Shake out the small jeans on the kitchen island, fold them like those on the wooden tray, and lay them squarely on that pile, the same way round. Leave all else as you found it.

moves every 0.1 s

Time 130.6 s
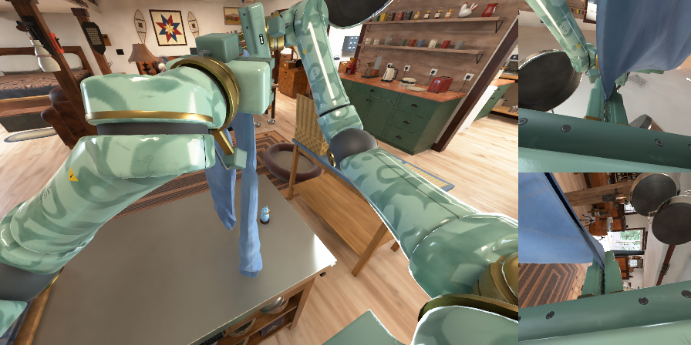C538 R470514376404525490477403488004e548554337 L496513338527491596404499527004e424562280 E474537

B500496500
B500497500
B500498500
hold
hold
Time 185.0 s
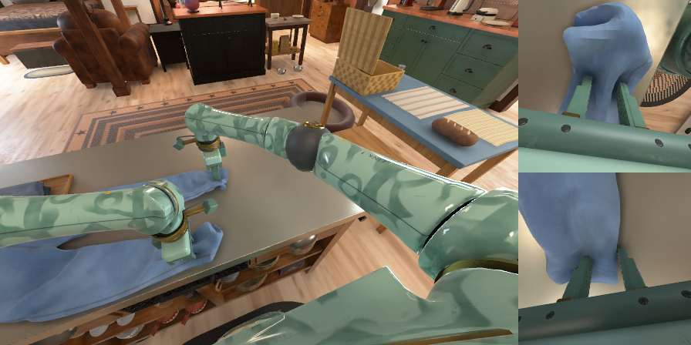C549 R462628358500600499465501594036e524565322 L454627295500600501535501406034e390556268 E480549

R501505501501500501493 L500505499499500500495
hold
R501505501501500500497 L500505499499500500497
hold
R500505502500500500495 L500505499498500500495
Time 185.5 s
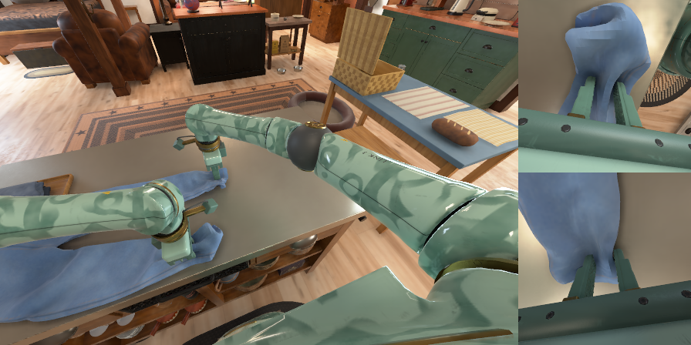C549 R462628358500600500465500594022e525565322 L454627295500600501535501406022e390556268 E480549

hold
R500505501501500500493 L500505499499500500492
hold
R501505501500500500494 L500505498499500500494
hold
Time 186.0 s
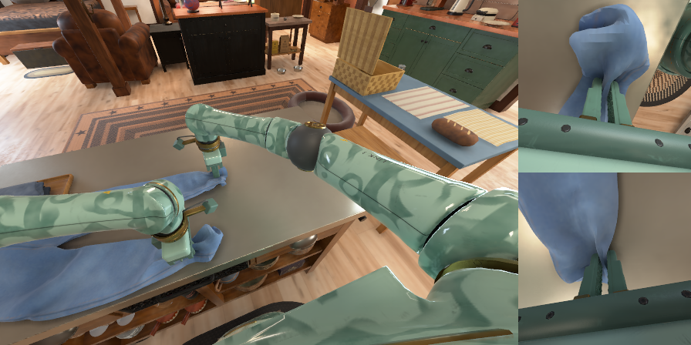C549 R462628358500600499465500594009e525565322 L454627295500600501535501406010e390556268 E480549

R500505501500500500497 L500505499
hold
L500505499499500500495
L500505499499500500495
hold
